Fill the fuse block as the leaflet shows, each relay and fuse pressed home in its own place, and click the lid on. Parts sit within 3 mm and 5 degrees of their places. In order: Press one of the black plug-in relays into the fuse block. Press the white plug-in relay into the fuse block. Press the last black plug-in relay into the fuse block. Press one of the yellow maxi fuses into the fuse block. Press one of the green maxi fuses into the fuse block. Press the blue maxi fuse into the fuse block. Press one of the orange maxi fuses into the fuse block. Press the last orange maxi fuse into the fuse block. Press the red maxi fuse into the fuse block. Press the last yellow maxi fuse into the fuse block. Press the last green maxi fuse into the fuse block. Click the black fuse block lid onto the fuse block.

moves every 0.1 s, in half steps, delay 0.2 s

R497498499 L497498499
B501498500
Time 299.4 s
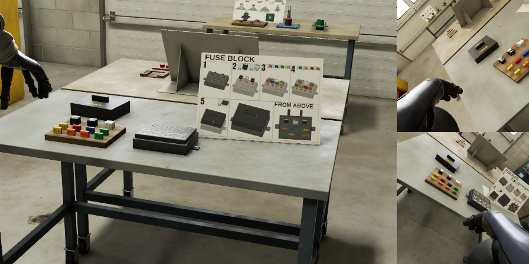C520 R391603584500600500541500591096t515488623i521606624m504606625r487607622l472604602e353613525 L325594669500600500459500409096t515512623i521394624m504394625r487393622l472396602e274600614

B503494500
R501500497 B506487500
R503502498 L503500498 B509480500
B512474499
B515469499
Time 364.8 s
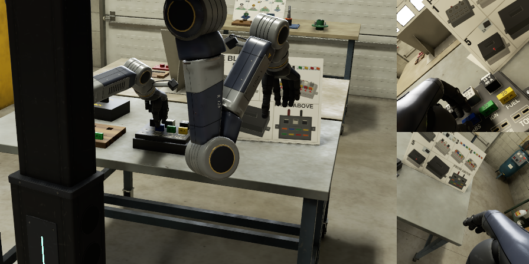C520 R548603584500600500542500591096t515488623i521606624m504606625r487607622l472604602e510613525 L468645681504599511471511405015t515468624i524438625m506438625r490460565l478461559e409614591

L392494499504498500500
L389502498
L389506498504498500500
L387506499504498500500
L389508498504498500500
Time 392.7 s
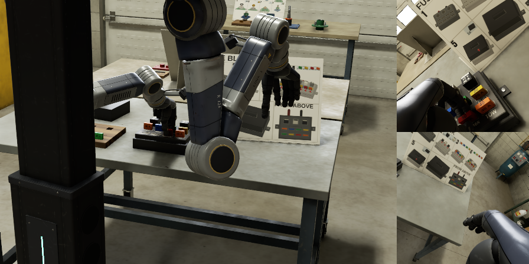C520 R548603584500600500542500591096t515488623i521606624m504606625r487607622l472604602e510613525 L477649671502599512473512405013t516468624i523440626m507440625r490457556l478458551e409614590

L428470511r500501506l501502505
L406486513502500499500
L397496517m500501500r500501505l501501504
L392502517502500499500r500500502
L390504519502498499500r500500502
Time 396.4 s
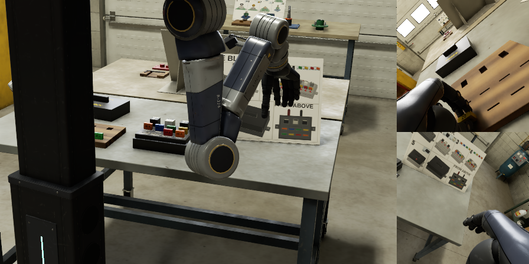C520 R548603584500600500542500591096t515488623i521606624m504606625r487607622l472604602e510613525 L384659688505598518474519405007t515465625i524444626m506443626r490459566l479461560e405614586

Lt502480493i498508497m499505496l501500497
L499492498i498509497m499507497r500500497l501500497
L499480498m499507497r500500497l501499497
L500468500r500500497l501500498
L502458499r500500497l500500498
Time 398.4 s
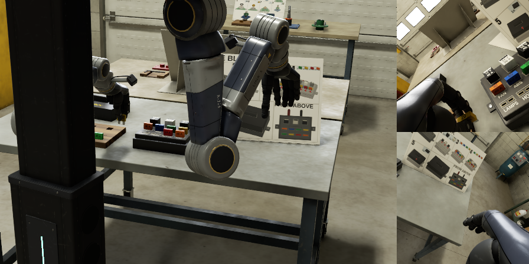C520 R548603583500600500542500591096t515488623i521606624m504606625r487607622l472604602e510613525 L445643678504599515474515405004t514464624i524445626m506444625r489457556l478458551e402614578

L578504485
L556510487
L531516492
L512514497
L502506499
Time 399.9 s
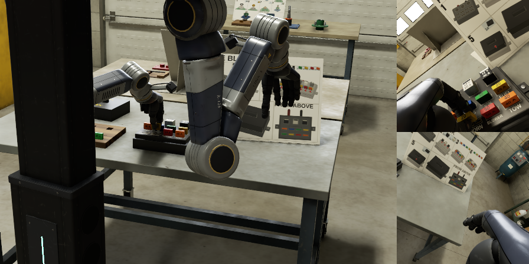C520 R548603583500600500542500591096t515488623i521606624m504606625r487607622l472604602e510613525 L467648674505599513479514403004t514464624i524445626m506444625r489457556l478458551e405614585

L499508498
hold
Lt503483494i497510496m500508496
hold
L496506498t504478492i497512495m500510495
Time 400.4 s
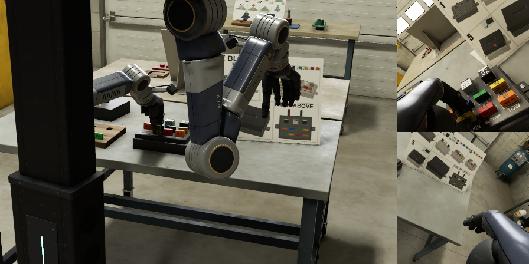C520 R548603583500600500542500591096t515488623i521606624m504606625r487607622l472604602e510613525 L468649674506599513479514403004t514463624i524445626m506444625r489457556l478458551e405614585

L496514498t506465482i496519491m499516491r500500501
L496526498t507457475i495523488m498520488
L498530497498500501500i494523488r500499500
L495532496t508457474m502520488
L496532498
L496526498494500502500r500500499
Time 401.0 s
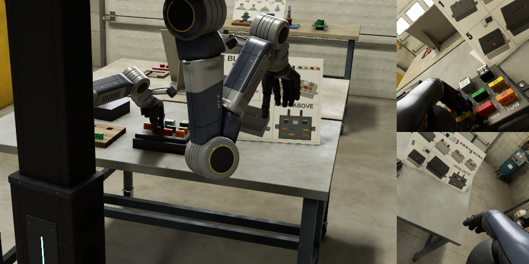C520 R548602583500600500542500591096t515488623i521606624m504606625r487607622l472604602e510613525 L468651674506599514479515403002t514463624i525446625m505445624r490457557l478458551e405614585

L497514499495500503500
L497502499498500501500
L499498498
L499496498
hold
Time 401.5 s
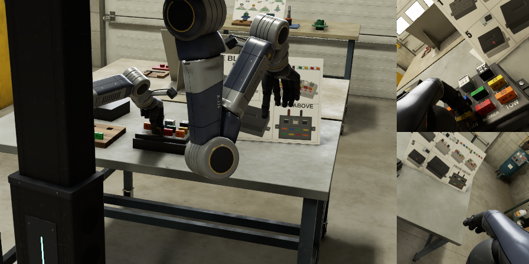C520 R548603584500600500542500591096t515488623i521606624m504606625r487607622l472604602e510613525 L467652674505599514479515403002t515463624i524446625m506445624r490457556l478458551e405614585

hold
hold
L499498498t505466483i495517492m499515492
L499500498t501488496i498506498m500505498
Lt501501500i502500500m501499500
Lt502502500i505498500m502498500
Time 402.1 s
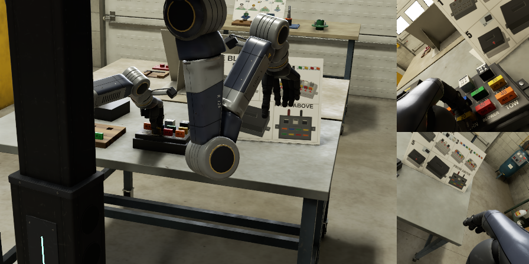C520 R548603583500600500542500591096t515488623i521606624m504606625r487607622l472604602e510613525 L468651674506599513479514403003t513463624i519445625m504444625r490457556l478458551e405614585

Lt500503500i502497500m501497500
Li501497500m500496500
L500498500t500502500i500498500m500496500
L500484500m500496500
L496466500t500504500i500495500m500492501r500501501l500501501
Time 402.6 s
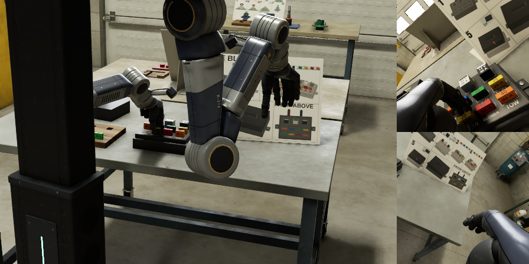C520 R548603583500600500542500591096t515488623i521606624m504606625r487607622l472604602e510613525 L467651674505599513479514403010t515467624i525441626m506443624r490457556l478458551e405614585

L479456501i500495500m500493501r500500503l500501504
L459456503t500502500m500498500r500501504l500501503
L429472505503502501500i499499500r500503504l501501506
L404488507503504501500r500502505l501501504
L393500507503504501500m501501500r500501505l501501504
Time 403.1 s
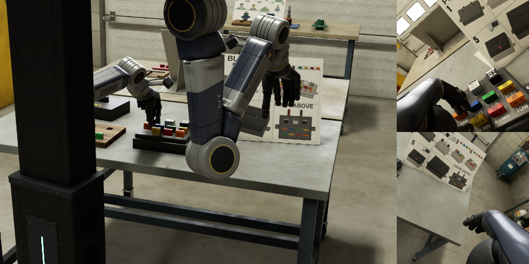C520 R548603584500600500542500591096t515488623i521606624m504606625r487607622l472604602e510613525 L463643674505599513479514403020t515470624i524436626m506435625r490458559l478460554e404614584

L391506509506504501500r500499503
L391512509506504501500r500500502
L397518507504504502500
L413528506
L434536505503502501500
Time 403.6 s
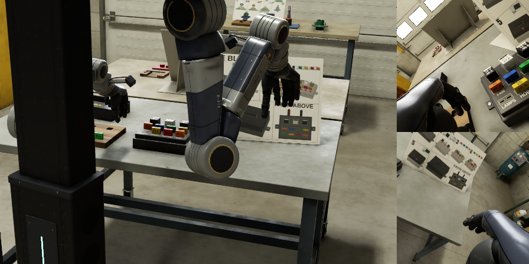C520 R548603583500600500542500591096t515488623i521606624m504606625r487607622l472604602e510613525 L432644677505598517475518405019t515470624i524436626m507436625r490460565l479461559e401614570

L461534502
L484526501
L497514499
hold
L501500497
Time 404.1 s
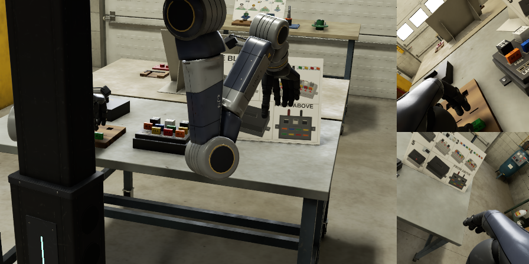C520 R548603584500600500542500591096t515488623i521606624m504606625r487607622l472604602e510613525 L420652678505598518474519405019t515470624i524436626m507436625r490460565l479461559e401613568

hold
L499502498
L498518497
L498534497t500496500i500505499m500504500
L498532497i500506499
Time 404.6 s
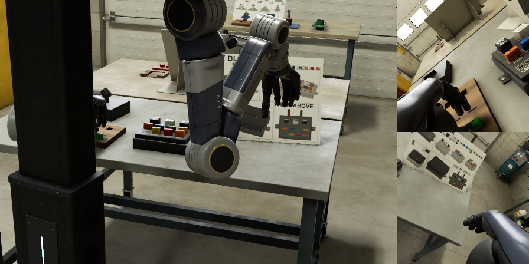C520 R548603583500600500542500591096t515488623i521606624m504606625r487607622l472604602e510613525 L421653678505598519474519405019t515470624i524436626m507436625r490460565l479461559e401613567

L499520498t500496500i500505500m500505500
Lt500496500i500504500m500505500
Lt500496500i500504500m500505500
Lt500498500i500505500m500505500
Lt501497499i500501499m499501499
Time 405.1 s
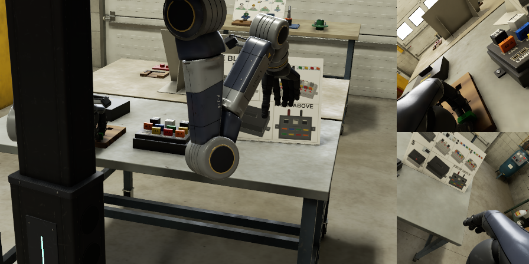C520 R548603584500600500542500591096t515488623i521606624m504606625r487607622l472604602e510613525 L421659678505598518474519405008t515465624i524443625m507443625r490460565l479461559e401613567

L499498498t501490497i499503499m499503498r500500499l500500499
L499488498t502483494i498505497m499505496r500500497l501500497
L499474498t502483494i498507497m500507497
L499462498i498508497m500508497r500500497l501499497
L503454498r500500497
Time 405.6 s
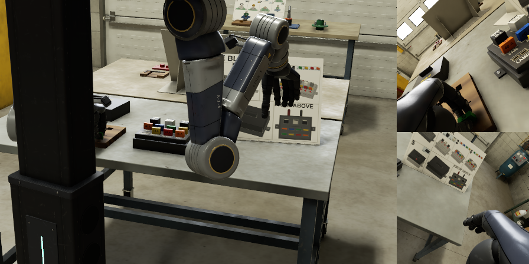C520 R548603584500600500542500591096t515488623i521606624m504606625r487607622l472604602e510613525 L421658678505598518474519405005t515464624i523444625m506444625r490460564l479461558e401613567

L519450500l500500498
L539450498498500501500i499508497r500500497l500500498
L566462495496500500500
L586476497496500500500t501484494r500499497l500499498
L600490497497500502500
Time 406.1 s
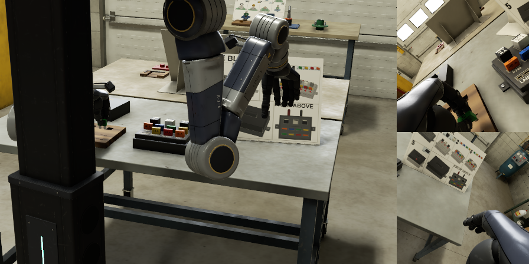C520 R548603583500600500542500591096t515488623i521606624m504606625r487607622l472604602e510613525 L427645678505598518474518405004t515464624i523444625m507445625r490460559l479460554e401614570

L602498496497500502500
L592502495497500499500r500499499l500499499
L575506494
L547512496
L522516498r499499499l500499499
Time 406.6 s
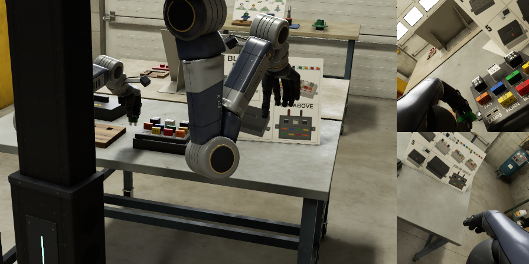C520 R548603584500600500542500591096t515488623i521606624m504606625r487607622l472604602e510613525 L451643677504599514474515405004t515463624i523444625m507444625r490459557l478459552e402614579

L506510498
L499502498
hold
hold
hold
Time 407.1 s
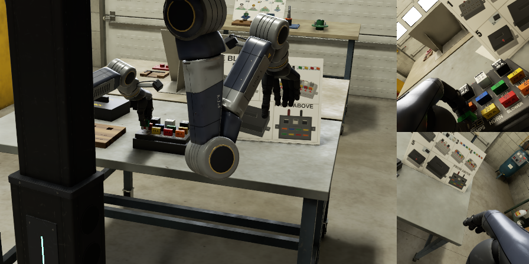C520 R548603583500600500542500591096t515488623i521606624m504606625r487607622l472604602e510613525 L458646676504599514474515405004t515463624i523444625m507444625r489458556l478458551e403614582

hold
hold
L497500499
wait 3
L499502498498502501500
L499506498
L497508499
L497510499
L497512499
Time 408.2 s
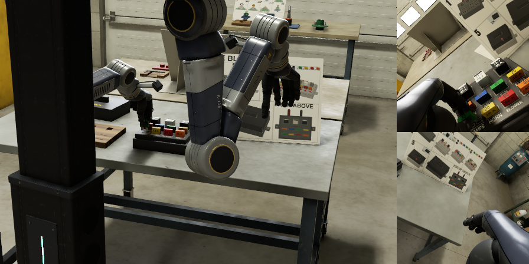C520 R548603584500600500542500591096t515488623i521606624m504606625r487607622l472604602e510613525 L458647677504599513473514405004t515463624i523444625m507444625r489458556l478458551e403614582

L499510498
L499506498
hold
hold
L498516497498500501500t502474489i498513495m498513493r500499501l501501501
